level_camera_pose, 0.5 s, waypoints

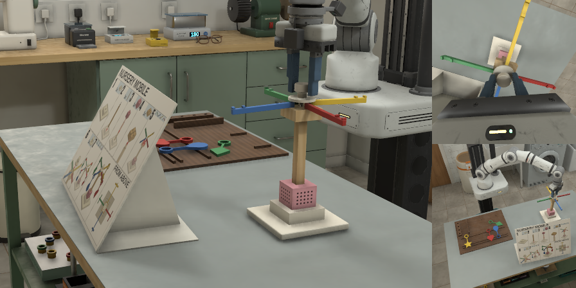R 168 263 1335, 0 100 -1, 71 0 -70, 37. Base. Camera 1338, 0 27 96, 100 -1 0
R542566584500600499571500430037 B500500500

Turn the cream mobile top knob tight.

R542566584500600500580500440024
